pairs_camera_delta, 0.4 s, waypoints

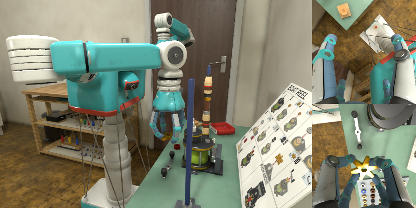R 35 85 511, 1 96 26, 34 24 -91, 51, tips 0 -32 123, 19 0 123, 0 33 122, -20 0 122. L 40 -199 948, 2 96 27, -33 26 -91, 126, tips 0 73 123, 73 0 123, 0 -73 123, -73 0 123. Base. Camera 372, -2 -96 -27

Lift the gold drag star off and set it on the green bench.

R: position x=-33 y=+90 z=-9 rotation rx=+0.4 ry=-0.1 rz=+0.3 grip=-14 thumb thumb_x=+0 thumb_y=+12 thumb_z=-4 index index_x=-16 index_y=-3 index_z=-8 middle middle_x=+0 middle_y=-13 middle_z=-3 ring ring_x=+13 ring_y=-3 ring_z=-6 | L: position x=+0 y=+0 z=+0 rotation rx=+0.0 ry=+0.0 rz=-0.1 | base forward=+0 left=+0 turn_left=+0.0
